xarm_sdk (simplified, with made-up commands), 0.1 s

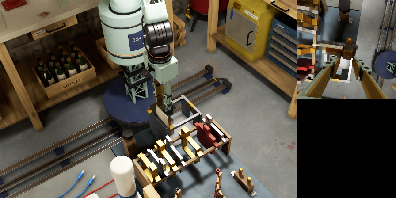R 741 -220 176, 1 0 -100, -100 0 -1, 44. Base. Camera 1597 -715 1227, -62 31 -72, 52 85 -8
arm.set_servo_cartesian([741.0, -220.0, 176.5, -179.7, -0.2, -90.1])
arm.set_gripper_position(214)
base.move(0.0, 0.0, 0.0)

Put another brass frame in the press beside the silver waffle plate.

arm.set_servo_cartesian([749.0, -219.9, 219.4, -179.5, -1.2, -90.1])
base.move(0.1, -0.2, 0.0)
